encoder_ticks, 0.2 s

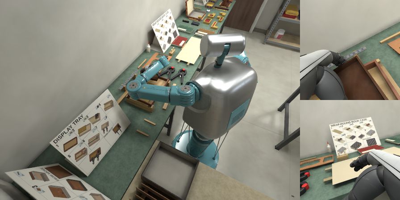R joints -8 40 48 104 101 -75 5, 407 -441 120, 22 78 -58, 98 -18 12, 96, tips 15 -12 123, 21 106 124, 4 106 125. L joints 87 40 -76 124 45 -105 112, 517 159 131, 12 -18 -98, -82 -58 1, 96, tips 16 26 115, 21 -115 118, 5 -115 121. Torso joints 230. Base. Camera -281 761 1011, 52 -39 -76, -59 -80 1
1953,2503,2600,3235,3198,1197,2110,96,15,-12,123,21,106,124,4,106,125,3038,2501,1187,3454,2556,854,3326,96,16,26,115,21,-115,118,5,-115,121,230,0,0,2048

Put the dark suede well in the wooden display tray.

1953,2502,2600,3235,3197,1198,2110,96,15,-12,123,21,106,124,4,106,125,3037,2500,1187,3458,2556,856,3320,96,14,24,116,20,-101,123,5,-105,123,230,0,0,2048
